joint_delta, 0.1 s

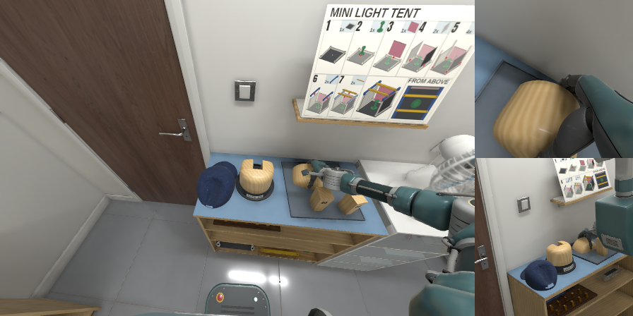R joints 69 59 -108 83 13 -27 96, 613 -344 46, 20 4 -98, 97 -17 19, 96, tips 15 -17 121, 21 112 120, 4 108 125, -12 109 120, -28 103 103. Torso joints 838. Base. Camera 132 -2 707, 66 3 -75, 4 -100 0

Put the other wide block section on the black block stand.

R513508479479494604448500t497512502i500493502m500491501r499497501l500502500 B500500500
